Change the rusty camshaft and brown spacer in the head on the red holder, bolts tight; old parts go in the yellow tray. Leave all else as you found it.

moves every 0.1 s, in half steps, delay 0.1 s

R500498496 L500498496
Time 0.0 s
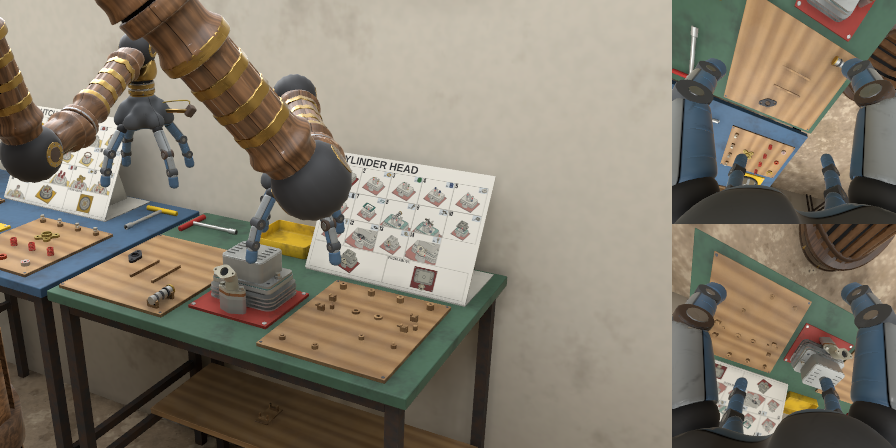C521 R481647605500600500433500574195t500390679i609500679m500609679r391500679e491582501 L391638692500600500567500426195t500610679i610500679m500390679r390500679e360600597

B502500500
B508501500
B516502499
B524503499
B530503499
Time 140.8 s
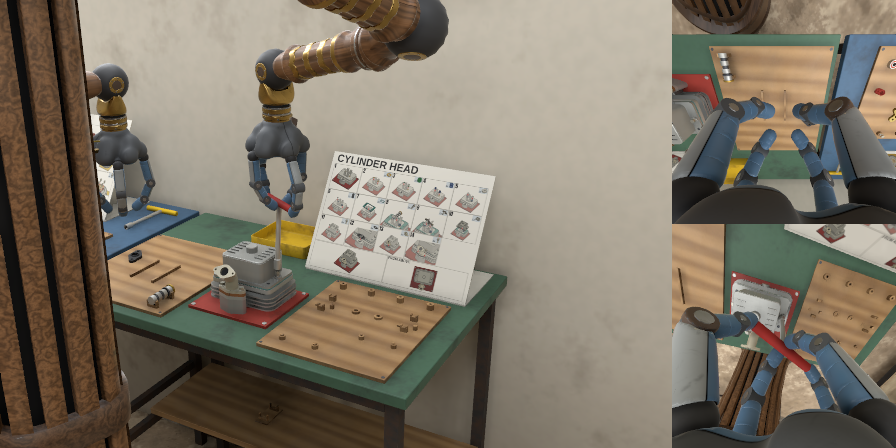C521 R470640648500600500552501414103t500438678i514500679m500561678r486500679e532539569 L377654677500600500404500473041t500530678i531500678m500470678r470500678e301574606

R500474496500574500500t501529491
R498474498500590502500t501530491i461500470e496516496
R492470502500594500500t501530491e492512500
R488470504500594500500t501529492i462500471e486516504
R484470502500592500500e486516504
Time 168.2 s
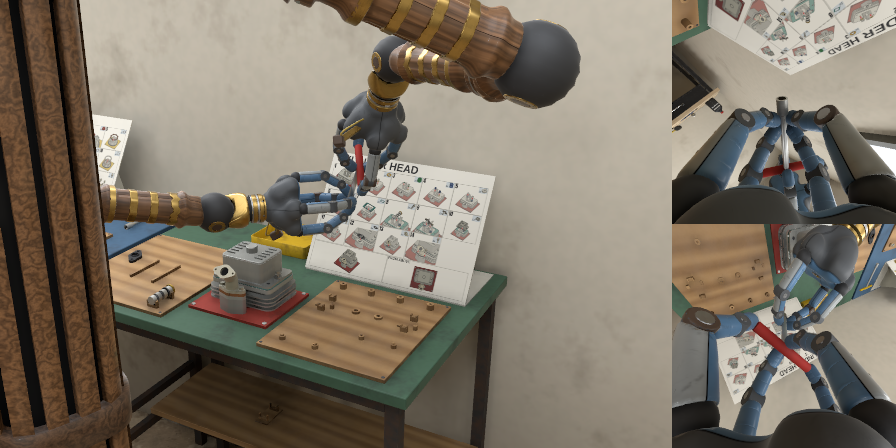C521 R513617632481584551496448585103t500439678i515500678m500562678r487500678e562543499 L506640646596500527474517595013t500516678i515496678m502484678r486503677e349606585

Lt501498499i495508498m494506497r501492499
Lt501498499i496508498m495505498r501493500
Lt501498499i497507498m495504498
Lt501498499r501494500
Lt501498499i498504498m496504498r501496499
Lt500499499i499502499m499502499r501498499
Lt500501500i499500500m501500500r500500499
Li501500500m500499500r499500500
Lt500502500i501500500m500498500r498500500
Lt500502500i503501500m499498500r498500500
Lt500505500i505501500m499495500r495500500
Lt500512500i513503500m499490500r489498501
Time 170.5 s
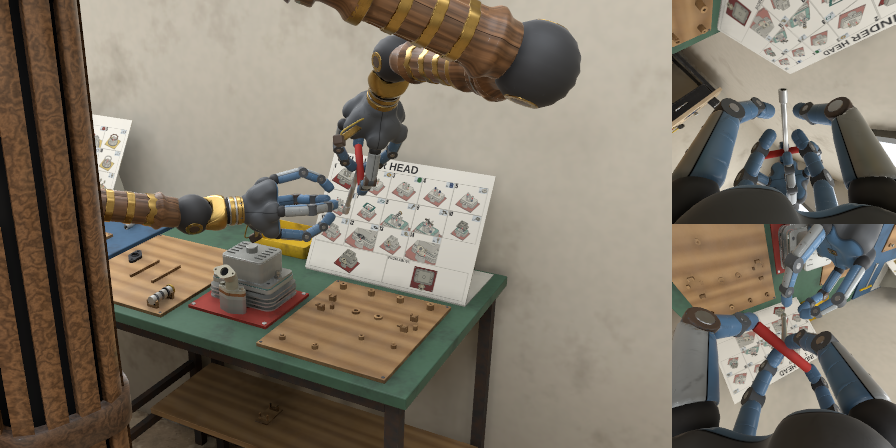C521 R513616631481584551496448585103t500439678i515500678m500562678r487500678e563543499 L492640642596500527473517595042t500531679i531499679m501470679r469500679e337602580

L476498492
L490500496
hold
L498498500
hold
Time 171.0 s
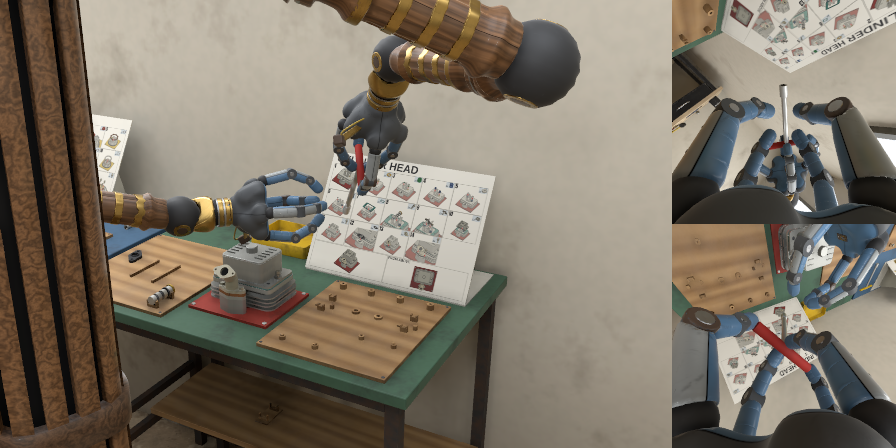C521 R513617632481584551496448585103t500439678i515500678m500562678r487500678e563543499 L489641641596500527473517595042t500531679i531499679m501470679r469500679e335601579

hold
Rm501458486
hold
R498498500500502500500 L498500498
R484498504494510500500 L480496500494496504500
R466496511488524502500 L454492503486488510500
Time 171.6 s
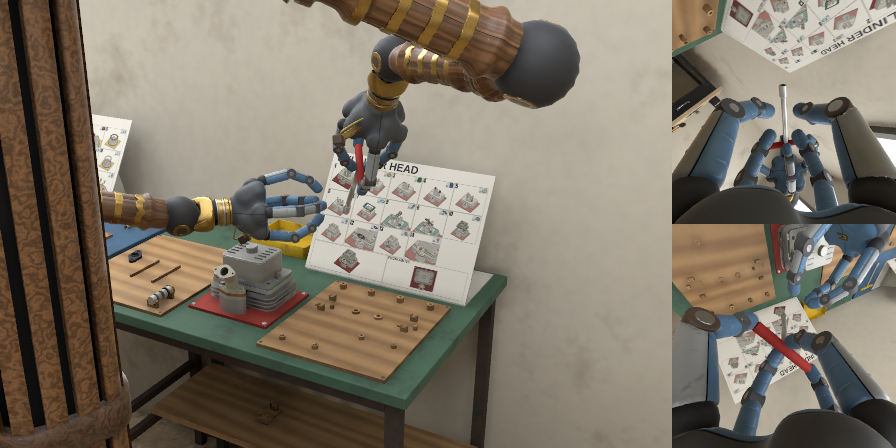C521 R512617632482585550499449586103t500439678i515500678m500562678r487500678e562543501 L488640641596502528472519594042t500531679i531499679m501470679r469500679e333600578

R444494521478540504500 L420488507476482514500
R428492529470552504500e468518617 L394484510468476518500
R418494533466558505500e456512641 L386484512466472523500
R417494535464562505500e444510645 L386484514464472525500
R417494537466564505500e430512643 L388486518464472525500
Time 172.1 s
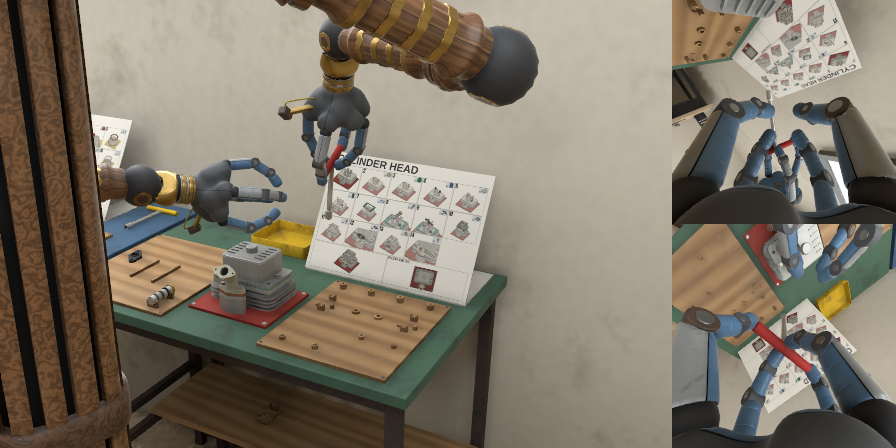C521 R494616639497596529544475586103t500439678i515500678m501562678r487500678e553548531 L460638645584530544447535577042t500531679i531499679m501470679r469500679e311586571

R415496537468566504500e420510635 L388490520462470525500
R411500535470570506500e414512621 L386496522460468525500
R409500535476574506500e408516605 L382498528460468527500e456456511
R407502535482576504500e407518587 L382504534458466529500
R405506535488576504500e409520571 L387512538456466531500
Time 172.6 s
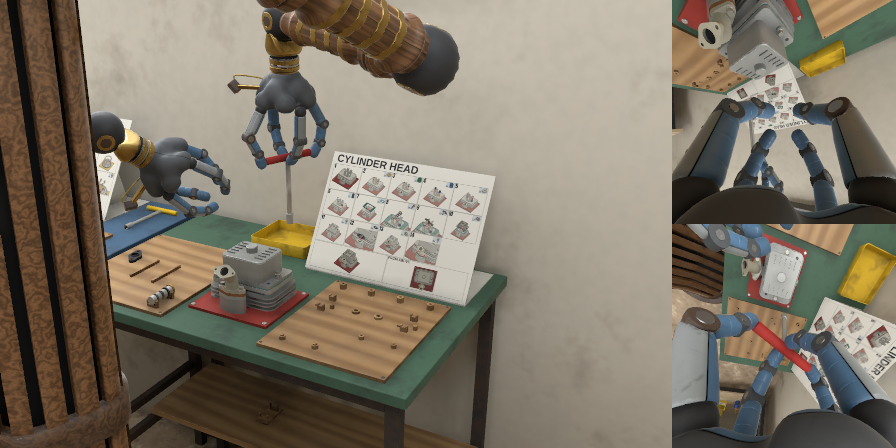C521 R470617650501600503591498541103t500439678i515500678m501562678r487500678e529552563 L427638654558567547419541541042t500531679i531499679m500470679r469500679e296571573

R404510533494578502500e411522559 L389520544456466531500
R408512533500578500500e415520549 L393526550456466531500
R412514533502574500500e421518541 L395530552454464531500
R418518531504568500500e425516535 L397532554454464533500
R434528523504556500500e434516525 L401534554456466533500
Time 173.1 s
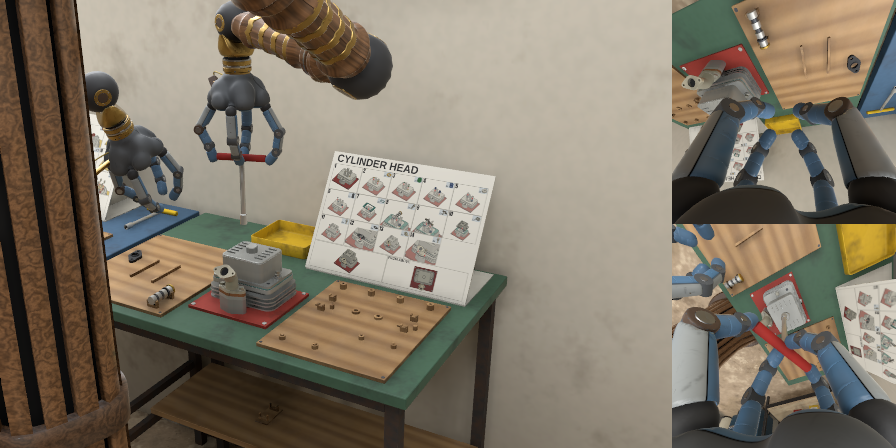C521 R445621660500600499596500471103t500439678i515500678m501562678r487500678e506558576 L396647667522594525403524497042t500531679i531500679m500470679r469500679e296572589

R454540515504540500500e448516513 L407532551458468529500
R474550508504524500500e464518503 L423526543466472525500
R490558500e478520496 L446516529476480518500
R500554498e486518494 L470510514486488512500
R504542496e490514494 L490504504
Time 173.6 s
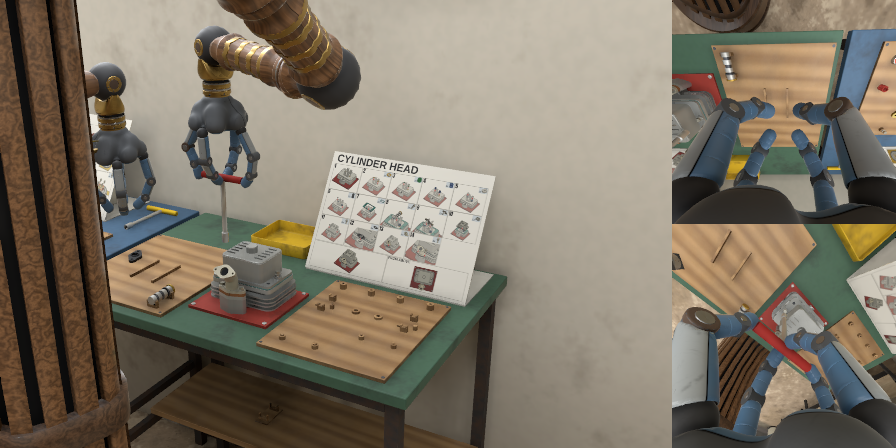C521 R438636663500600499588499452103t500439678i515500678m501562678r487500678e497563577 L377653677501600500404501473042t500531679i531500679m500470679r469500679e301576604

R502526496e492506498
R500512496
L500498498500500500500
hold
hold
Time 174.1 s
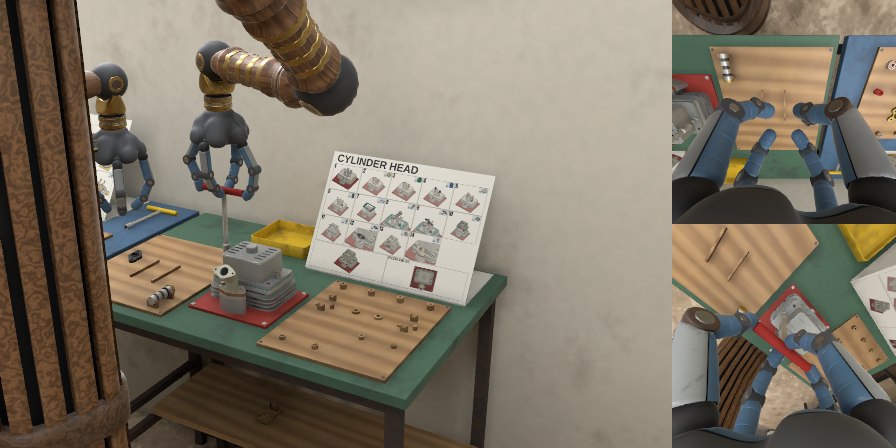C521 R438640663500600500588500452103t500439678i515500678m501562678r487500678e496564576 L377654677500600500404500472042t500531679i531500679m500470679r469500679e302576604

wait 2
Rm500458486r535499472
R502498494 L500498496
hold
L500498496
hold
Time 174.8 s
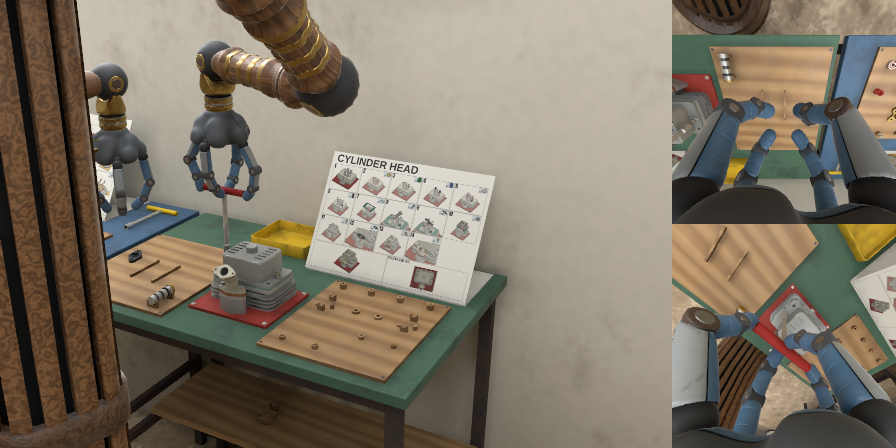C521 R438640663500600500588500452103t500439678i515500678m500562678r487500678e497564576 L377654677500600500404500472042t500531679i531500679m500470679r469500679e302576604

hold
R502510496
R504522494
R502522494
R502512496
R500504496
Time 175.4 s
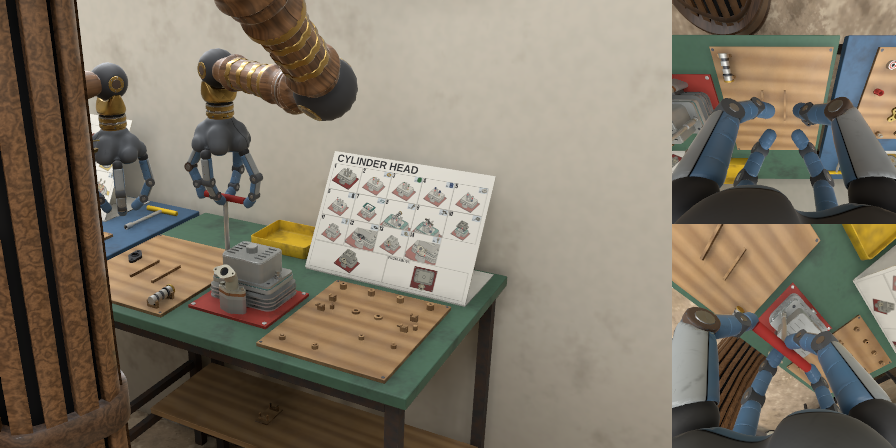C521 R439644662500600500588500452103t500439678i515500678m500562678r487500678e496566575 L377654677500600500404500472042t500531679i531500679m500470679r469500679e302576604

hold
hold
hold
R500500498
R500504498
hold
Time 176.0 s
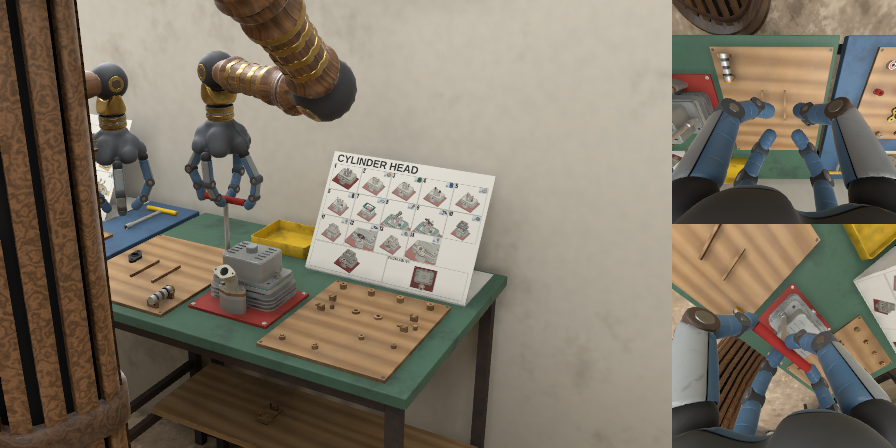C521 R439645663500600500588500452103t500439678i515500678m500562678r487500678e495566575 L377654677500600500404500472042t500531679i531500679m500470679r469500679e302576604

hold
hold
R500500496
hold
R500500496
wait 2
R500498498500458500500e504484512
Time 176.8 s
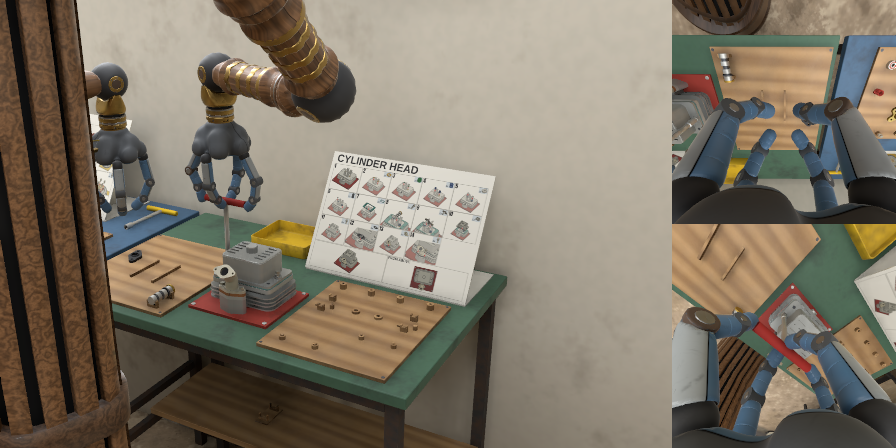C521 R439646662500600500588500452103t500439678i515500678m500562678r487500678e495567575 L377654677500600500404500472042t500531679i531500679m500470679r469500679e302576604

R500496498500414500500
R500494498500402502500e512470518
R500494496500402502500
R500494498500404502500e508470518
R498494496500404500500
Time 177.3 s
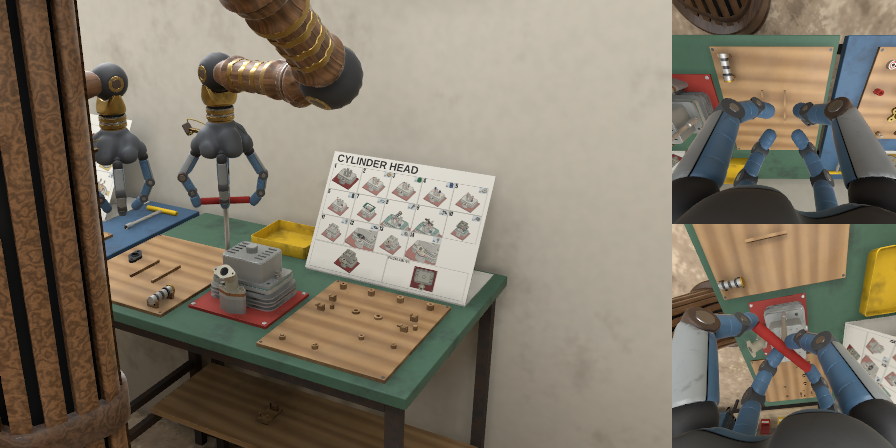C521 R439646662500600500596500529103t500439678i515500678m500562678r487500678e499559578 L377654677500600500404500472042t500531679i531500679m500470679r469500679e302576604

R498494496500404500500e504472518
R500494498500404502500
R500496498500404502500e504472516
R500496496500404500500e504460522
R498496496500404500500 L500498496
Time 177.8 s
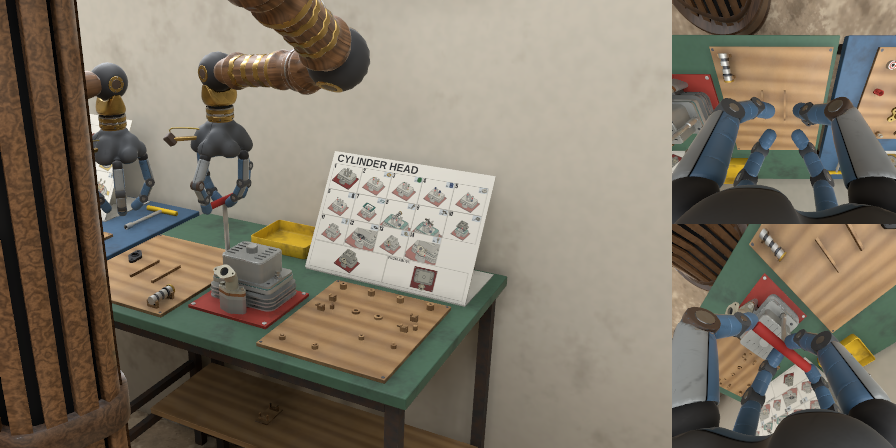C521 R438646662500600500534500594103t500439678i515500678m500562678r487500678e502551582 L377654677500600500404500472042t500531679i531500679m500470679r469500679e302576604

R500496496500404500500e498472518
R500496496500404500500
R500496498500404502500e496478514
R500496496500404502500
R500496496500404500500e496480512
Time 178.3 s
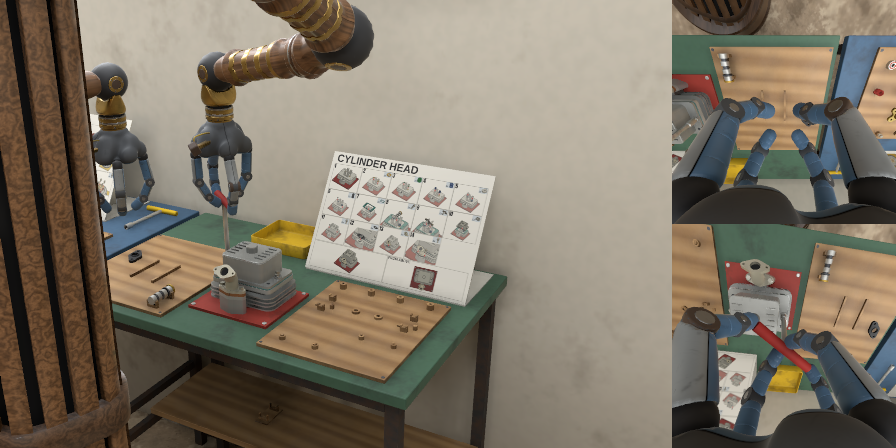C521 R439645662500600500444500583103t500439678i515500678m500562678r487500678e503545585 L377654677500600500404500472042t500531679i531500679m500470679r469500679e302576604

R500496496502404500500
R500496496500404500500e494480512
R500496498500406500500
R500496498500408500500e494484510
R500496496500408502500
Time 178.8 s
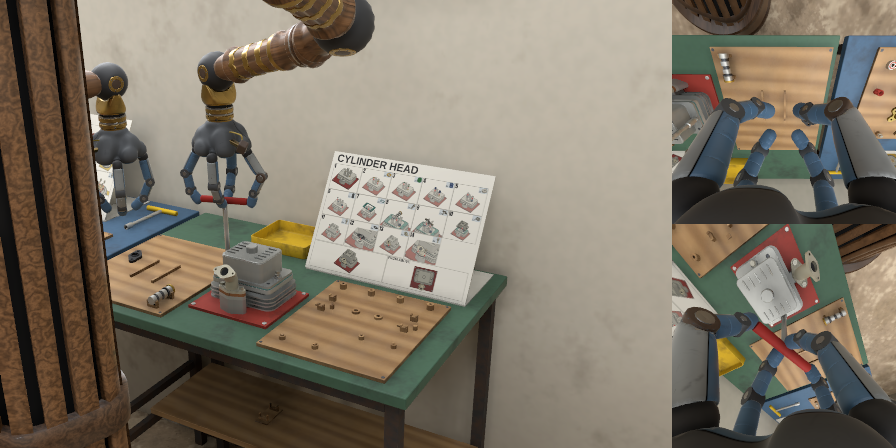C521 R438645662500600500400500506103t500439678i515500678m500562678r487500678e503540588 L377654677500600500404500472042t500531679i531500679m500470679r469500679e302576604

R500496496500408502500e496484508
R500496496500410500500
R500496496500410500500
R500496496500408502500e494486508
R500498496500408502500
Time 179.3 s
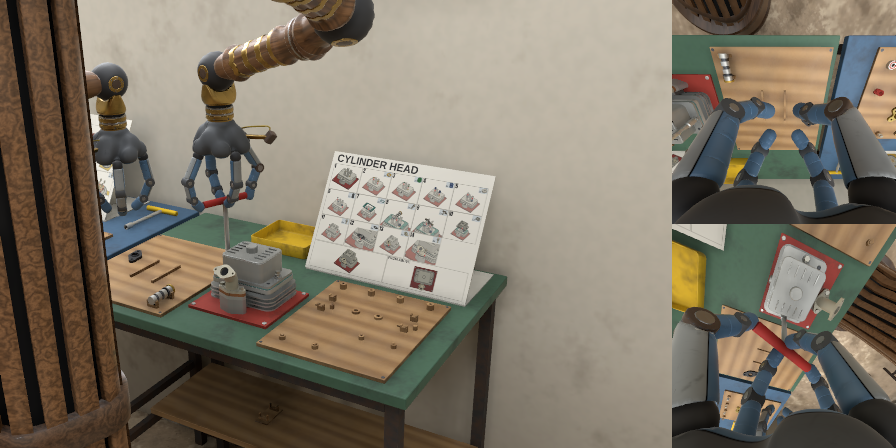C521 R439645662500600500432500426103t500439678i515500678m500562678r487500678e503536589 L377654677500600500404500472042t500531679i531500679m500470679r469500679e302576604

R500498496500408500500
R500496496500408500500e492488508
R500496496500416502500
hold
R500494496500498500500
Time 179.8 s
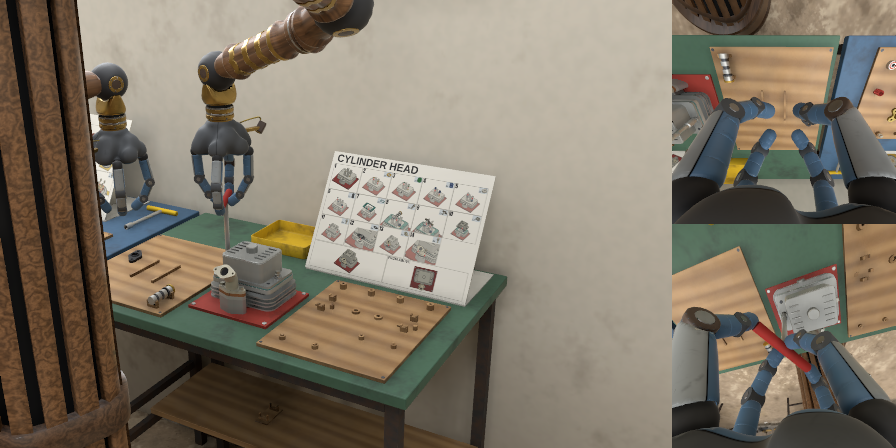C521 R439645662500600500508500400103t500439678i515500678m500562678r487500678e503533590 L377654677500600500404500472042t500531679i531500679m500470679r469500679e302576604

R500488496500510500500
R500484496500512500500
R500488498500544500500e500540486
R498494498500580500500e495590464
R502498496500596500500e491590462
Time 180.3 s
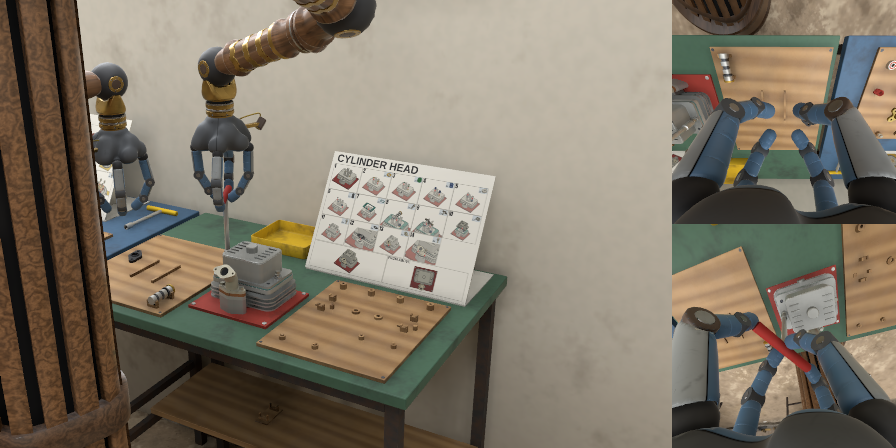C521 R438643662499600500482500402103t500439678i515500678m500562678r487500678e504542586 L377654677500600500404500472042t500531679i531500679m500470679r469500679e302576604

R504498496500598498500
R500500496500596498500
R498498496500594498500
R498498496500594498500t501529492m499458485r534500473
R500498498500596500500e488520492
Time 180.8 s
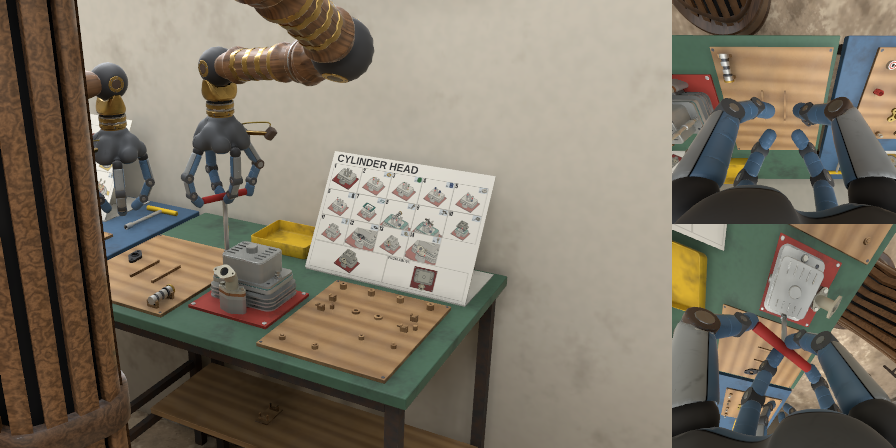C521 R438643662500600499410500456103t500439678i515500678m500562678r487500678e502553581 L377654677500600500404500472042t500531679i531500679m500470679r469500679e302576604

R500498496500596500500
R500498496500596498500
R498498496500598498500e484524492
R498498498502598500500
R500498498502598500500
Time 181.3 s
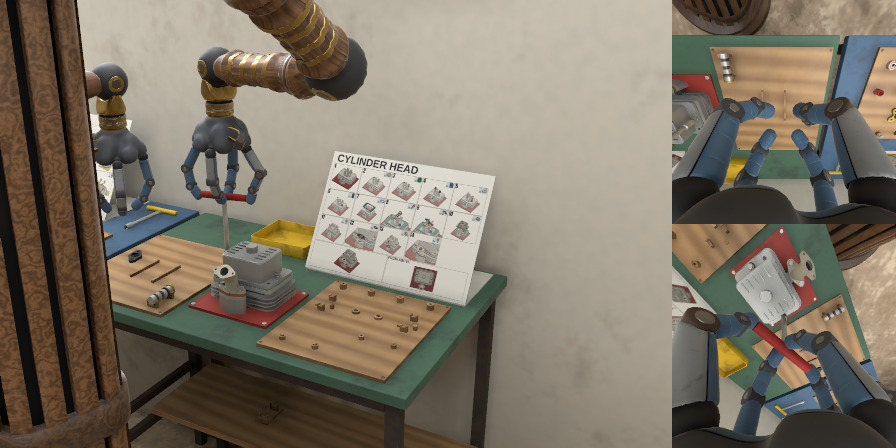C521 R438643662500600500412500547103t500439678i515500678m500562678r487500678e499561578 L377654676500600500404500472042t500531679i531500679m500470679r469500679e302576604

R500498496500600500500e482520492
R500498496500600500500
R500498496500598498500
R500498496500598498500
R500498498502600500500e480520492
